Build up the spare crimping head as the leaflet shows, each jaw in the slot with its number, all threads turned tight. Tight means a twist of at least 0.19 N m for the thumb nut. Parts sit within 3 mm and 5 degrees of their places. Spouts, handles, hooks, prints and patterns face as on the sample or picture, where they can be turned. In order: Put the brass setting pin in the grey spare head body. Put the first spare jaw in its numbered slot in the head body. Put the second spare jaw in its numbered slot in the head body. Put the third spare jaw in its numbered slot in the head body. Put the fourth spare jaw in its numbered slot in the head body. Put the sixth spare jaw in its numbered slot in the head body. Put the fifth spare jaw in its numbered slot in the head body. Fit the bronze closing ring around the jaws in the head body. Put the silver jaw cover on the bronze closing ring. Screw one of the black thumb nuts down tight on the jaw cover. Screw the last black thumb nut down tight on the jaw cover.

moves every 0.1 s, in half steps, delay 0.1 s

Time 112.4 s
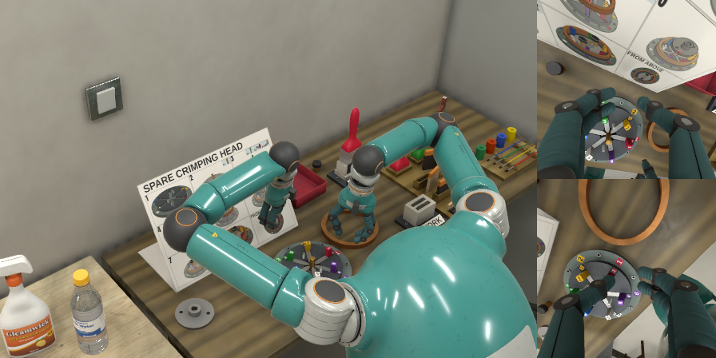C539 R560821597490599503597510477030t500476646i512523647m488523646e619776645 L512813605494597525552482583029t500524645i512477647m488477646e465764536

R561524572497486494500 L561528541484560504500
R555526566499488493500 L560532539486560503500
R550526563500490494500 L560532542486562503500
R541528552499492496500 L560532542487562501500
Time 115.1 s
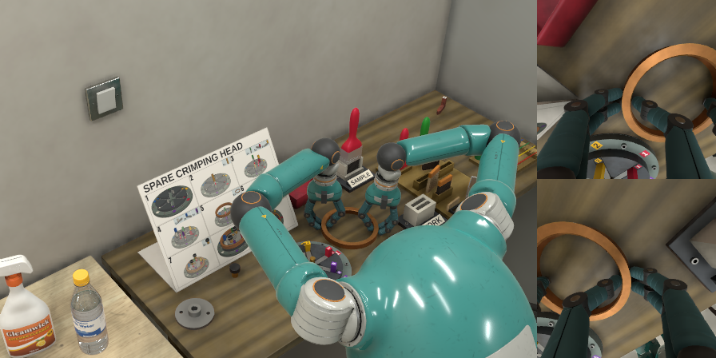C539 R580840622495600500599505491011t500485646i512512647m488513647e655779640 L544839627505600501600495491014t500516645i512486647m488485646e497779567

Rt500509496i500492496m500494497 Lt500501500i500500499m500505500
Rt500518491i500486493m500488494 L500500500i500500499m500502500
Rt500524487i500481491m500483491 Lt500491496i500508497m500506497
R500500500t500523488 Lt500482492i500515494m500512494
Lt500480491i500517493m500515493
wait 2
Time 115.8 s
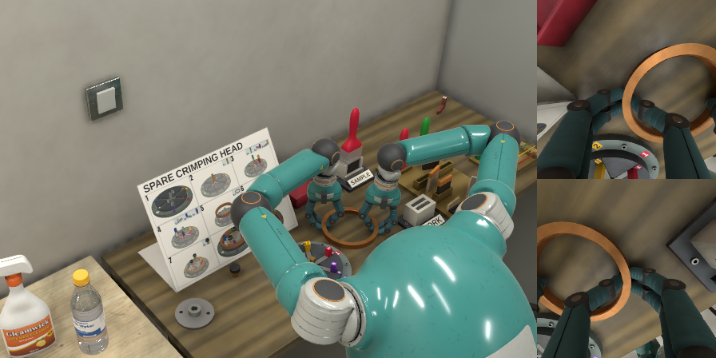C539 R580840622495600500599505491006t500488645i512510646m488511646e655779640 L544839627505600501600495491006t500513645i512490646m488490646e497780566

R500490500 L500490500t500481491
R499478499 L499478499i500517492m500515493
R496462496501498501500 L496460493500498500500t500479490i500518492m500516493
R490452487e486476503 L490452484499496499500t500478489i500519491m500516492
R480446472500494500500 L479446468500494497500
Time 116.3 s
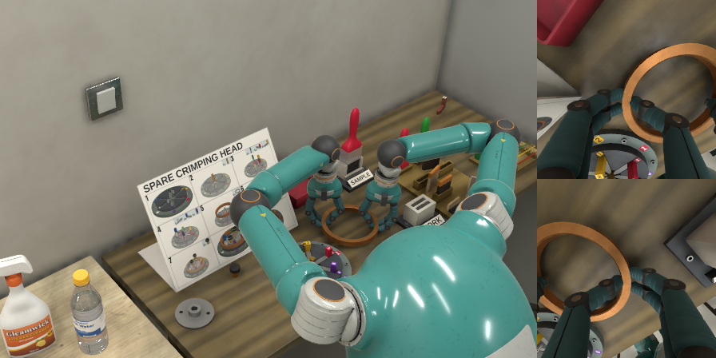C539 R580836621495600500600505492006t500488645i512510646m488511646e655778640 L543835626505600501600495492006t500512645i512490646m488490646e496777566

R469446458500490500500 L469446449501492499500t500479489
R462450451500490500500 L460452438500490500500
R459452448500490500500 L459452434500490500500
R457460446500488500500 L457460429499488499500
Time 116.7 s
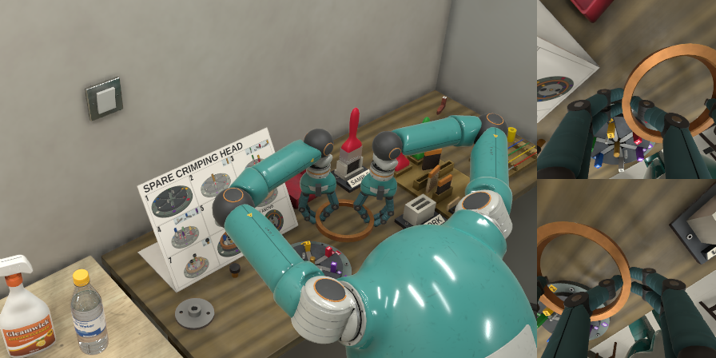C539 R574825613495600500600505497006t500488645i512510646m488510646e645775643 L537824616505600502600495498005t500512645i512490646m488490646e485771559

R456468442500488500500 L455468427499488499500
R453480439500488500500 L453480425497488500500
R452490438500486500500 L452490424499486501500
R453502439500486500500e412502495 L453502425500488500500e445494434
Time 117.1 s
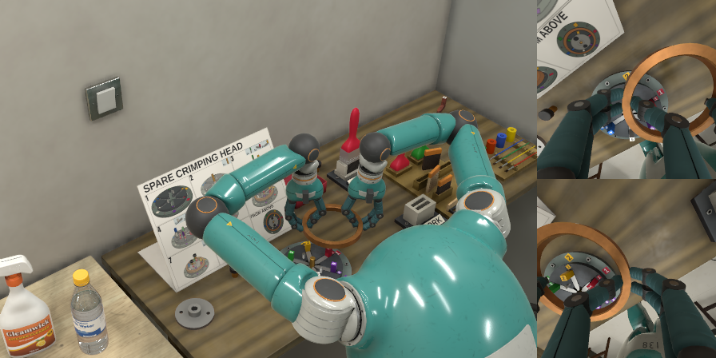C539 R564819601496600500600504506006t500488645i512510646m488511646e625775645 L528817600505600502600495507005t500512645i512490646m488490646e472768547

R455510444499488501500e419504490 L456508428499488499500e452496432
R464516453499490501500e433512487 L466514441499490499500
R473518465500492500500e450514490 L474518455500492500500
R486520480e473512493 L486522475
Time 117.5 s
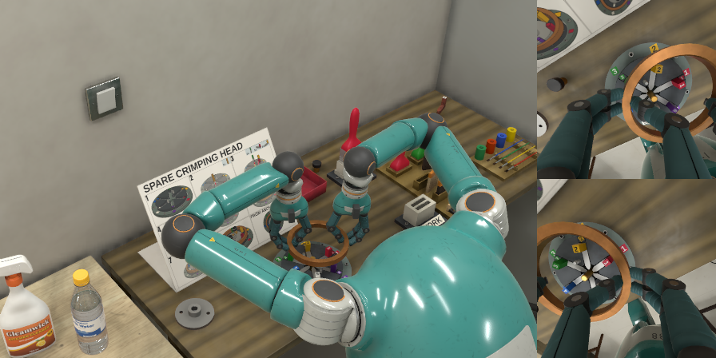C539 R556820590496600499599504515006t500488645i512510646m488510646e608777643 L520819586505600502599494515005t500512645i512490646m488490646e462768533

R494520492e494510500 L494520492
R499512499 L499512499497500500500
hold
R500498500
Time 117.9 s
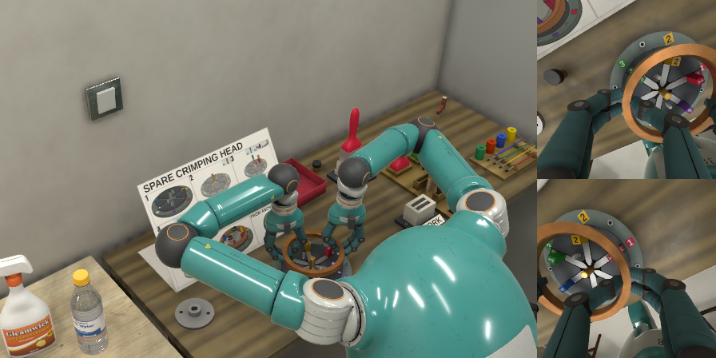C539 R553825586496600499598504517006t500488645i512510646m488510646e604779642 L517824581505600503598495518005t500512645i512490646m488490646e460770529

hold
L501498501
hold
hold
hold
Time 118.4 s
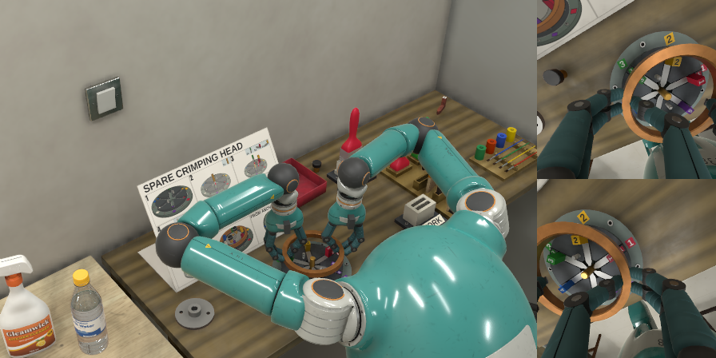C539 R553825586496600499598504517006t500488645i512510646m488511646e604779642 L517824582505600502598495518005t500512645i512490646m488490646e460770529

R500500500 L501500499
R500504500 L501504499
R500506500 L500506500
R500508500501500501500 L500506500503500500500
R500508500 L500508500
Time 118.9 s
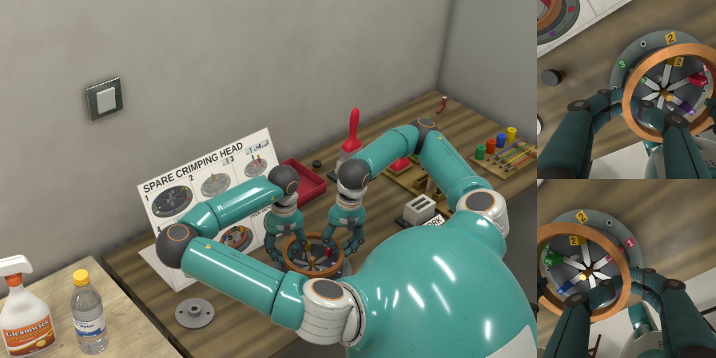C539 R553827586496600499598504517006t500488645i512510646m488511646e604780642 L517825582505600502598495518005t500512645i512490646m488490646e460771529

R501508499 L500508500m500515494
R501508499 L500508500
R500508500 L500508500
R500508500 L500508500
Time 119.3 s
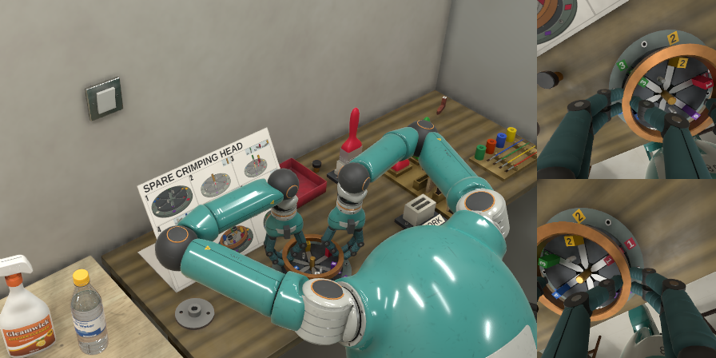C539 R553829586495600500598505517006t500488645i512510646m488510646e604781642 L517827582505600503598495518006t500512645i512490646m488489646e460772529

R500508500 L501508499
R501508499 L501508499
R501508499 L500508500
R500506500 L500506500
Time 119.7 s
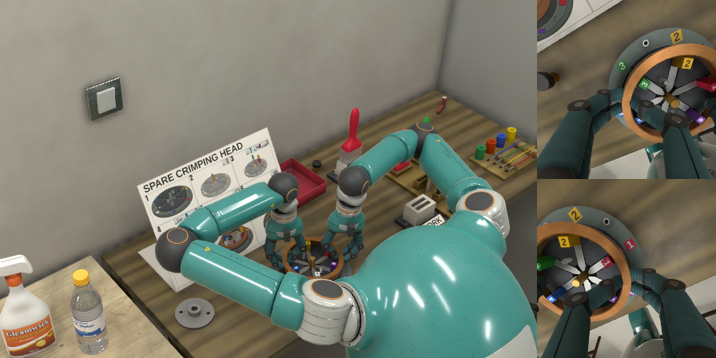C539 R553831586496600500598504517006t500488645i512510646m488511646e604783642 L517830582505600503598495518005t500512645i512490646m488489647e460773529

R500506500 L500506500
R500508500 L500506500
R500508500 L500508500
R500506500 L500506500
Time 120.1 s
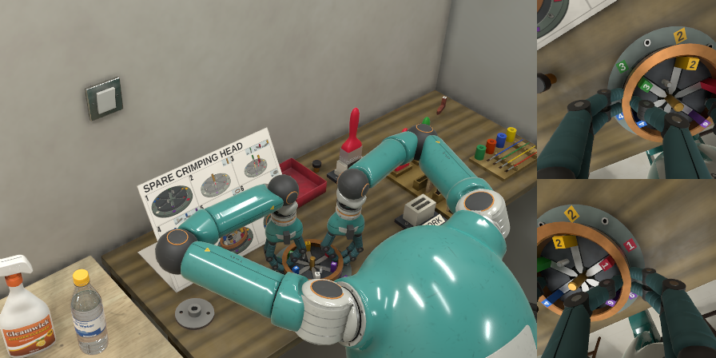C539 R553834586496600500598504517006t500488645i512510646m488511646e604784642 L517832582505600503598495518005t500512645i512490646m488489647e460774529

hold
hold
R500498500 L500498500
hold
hold
R500498500
L500498500
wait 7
R500500500t500517492i500485494m500486494 L501500499t500482492i500516493m500512495
R500504500t500507497i500494498m500495498 L501504499t500493497i500506497m500505498
